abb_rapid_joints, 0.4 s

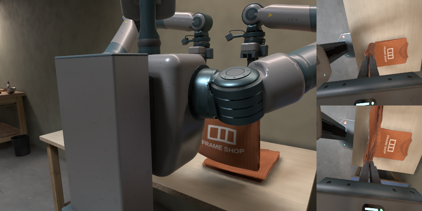R joints 113 40 -78 126 -59 101 0, 419 -167 386, 0 0 -100, 100 1 0, 6. L joints 131 22 -99 118 127 -80 0, 417 35 386, 0 0 -100, 100 1 0, 6. Torso joints 707. Base. Camera -427 -417 503, 76 62 -19, 62 -78 -3
T_ROB_R: MoveAbsJ [113.3,40.5,-77.5,125.6,-59.4,101.1,-0.5], vmax, fine, tool0;
T_ROB_R: g_MoveTo 6.1;
T_ROB_L: MoveAbsJ [130.8,22.0,-98.9,118.1,126.6,-79.9,0.4], vmax, fine, tool0;
T_ROB_L: g_MoveTo 5.6;
Set_torso [707.5];
Set_base [0.0,0.0,0.0];

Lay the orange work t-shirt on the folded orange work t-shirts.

T_ROB_R: MoveAbsJ [112.4,42.4,-77.3,130.2,-59.3,99.6,1.4], vmax, fine, tool0;
T_ROB_R: g_MoveTo 7.5;
T_ROB_L: MoveAbsJ [131.3,20.5,-99.6,121.6,126.3,-76.5,4.4], vmax, fine, tool0;
T_ROB_L: g_MoveTo 4.0;
Set_base [0.0,-0.1,0.0];
